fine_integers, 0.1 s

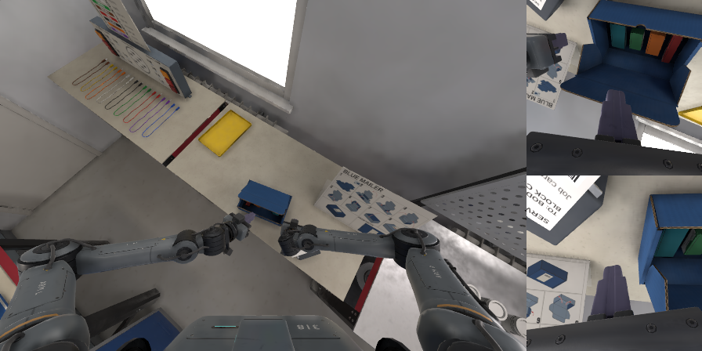R 311 -152 137, 45 -26 -85, 27 95 -15, 0. L 319 49 269, 46 -51 -72, 54 81 -23, 0. Base. Head 0 69. Camera 216 0 1005, 36 0 -93, 0 -100 0
31064,-15190,13713,3104,25996,-2958,0,31947,4872,26928,6078,23783,-5462,0,0,0,0,-3,12003

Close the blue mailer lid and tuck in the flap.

32356,-16557,13574,1788,27201,-2641,0,32546,444,28502,6190,24893,-5537,0,4,4,0,-8,12003
